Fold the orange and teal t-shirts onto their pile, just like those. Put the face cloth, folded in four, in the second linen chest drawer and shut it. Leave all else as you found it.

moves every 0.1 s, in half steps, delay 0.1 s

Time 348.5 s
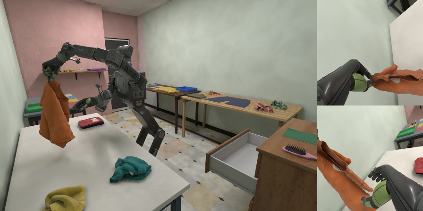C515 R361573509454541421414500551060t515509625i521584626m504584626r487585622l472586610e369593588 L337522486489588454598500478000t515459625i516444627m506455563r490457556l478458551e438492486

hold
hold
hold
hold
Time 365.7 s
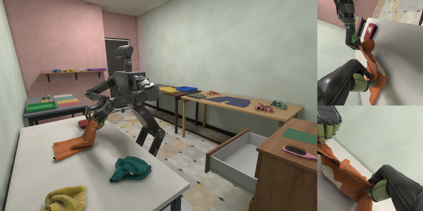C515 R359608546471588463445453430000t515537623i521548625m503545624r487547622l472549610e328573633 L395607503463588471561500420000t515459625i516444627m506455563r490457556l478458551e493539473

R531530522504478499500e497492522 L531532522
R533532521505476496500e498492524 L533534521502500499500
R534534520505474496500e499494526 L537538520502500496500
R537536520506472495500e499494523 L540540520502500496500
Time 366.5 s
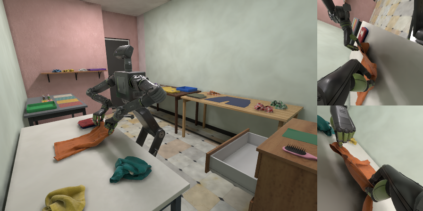C515 R375624554489593464473462411000t515538623i521549625m503545624r487547622l472549610e328571641 L410624512466590474561500420000t515459625i516444627m506455563r490457556l478458551e500543476

R539536513508492497500 L542536514502500496500
R539534509510496497500e511524475 L540534510
R538530507509496499500e510522470 L538530507500500497500
R535528507509496499500 L535528504502500496500
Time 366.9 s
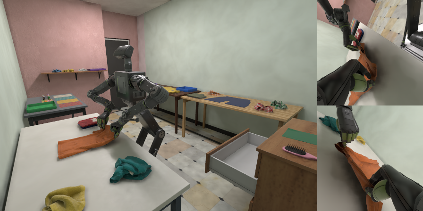C515 R384632557493595469479468407000t515538623i521549625m503545624r487547622l472549610e331576638 L420632514468591476561500420000t515459625i516444627m506455563r490457556l478458551e503544478

R531526505509496499500 L534526505
R527522503506496498500 L531522505502500499500
R522520503504498499500 L524516502502500499500
R512512503504498499500 L514510502
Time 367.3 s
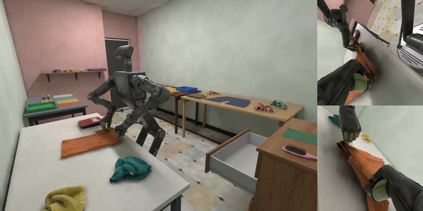C515 R391638557495597475482474405000t515538623i521549625m503545624r487547622l472549610e333581634 L427638515469592477561500421000t515459625i516444627m506455563r490457556l478458551e506544480

R504502502502498499500
hold
hold
hold
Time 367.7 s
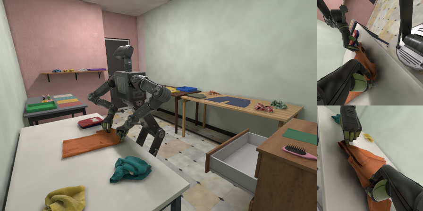C515 R392639558496597476483476405000t515538623i521549625m503545624r487547622l472549610e334582633 L429639515470593477561500420000t515459625i516444627m506455563r490457556l478458551e506544480

L501498502
hold
hold
L500494503t505464480i508538478m500500501l500500501
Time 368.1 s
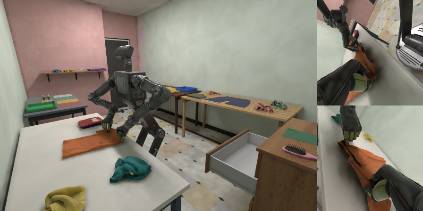C515 R392639558496597476483476405000t515538623i521549625m503545624r487547622l472549610e334582633 L429639515470593477561500420000t515459625i516444627m506455563r490457556l478458551e506544480

L500490503t502482491i504521490m500499503r500502503l501502502
Lt500505498i500499497m500501508r500501505l501501504
Lt500513500i499491499m500502509r500502506l500502504
Lt500514500i499489499m500501507l500501503
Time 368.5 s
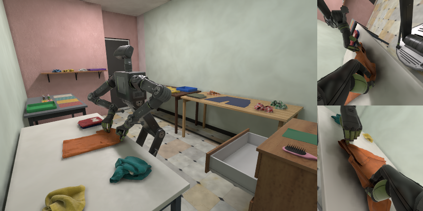C515 R392639558496597476483476405000t515538623i521549625m503545624r487547622l472549610e334582633 L429638515469592477561500420000t515461624i516443625m507456568r490459560l479459554e507543480

Li499490500m500501504r500500502
Lt500503500i499497500m500500502r500500502l501500502
Lr500500502
Lt500499500r500500502l500500502
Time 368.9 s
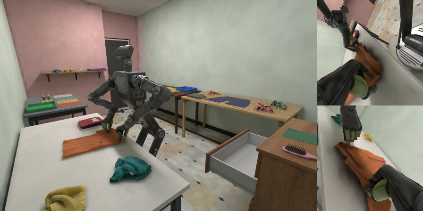C515 R392639558496597476483476405000t515538623i521549625m503545624r487547622l472549610e334582633 L429638515470593477561500420013t515473624i515433625m507457574r490459563l479460557e507543480

Lr500500502l500500502
hold
hold
L498498501
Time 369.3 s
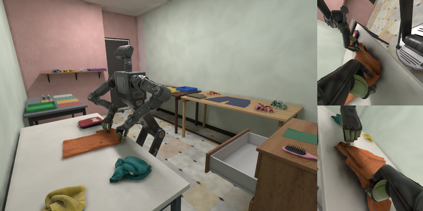C515 R392639558496597476483476405000t515538623i521549625m503545624r487547622l472549610e334582633 L429638515470593477561500420012t515472624i515434625m507457574r490459566l478460559e507543480

hold
hold
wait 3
L498488501500500497500t500504500i500497500
L498478501
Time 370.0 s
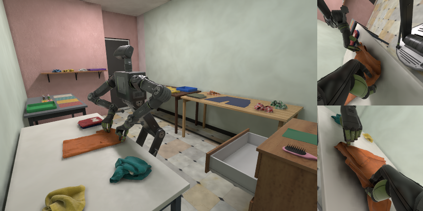C515 R392639558496597476483476405000t515538623i521549625m503545624r487547622l472549610e334582633 L429638515470593477561500420012t515472624i515434625m507457574r490459566l478460559e507543480

L498472501500500497500t500503500
L498472501502500496500
L496468501
L495466496503500498500
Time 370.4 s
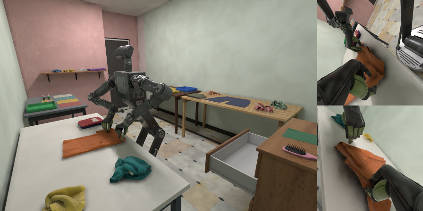C515 R392639558496597476483476405000t515538623i521549625m503545624r487547622l472549610e334582633 L428633515472593478561500421017t515476624i515431625m507457574r490459566l478460559e509541481

L493464498503500498500
L492464496502500496500
L489462495502500496500
L488462494502500496500
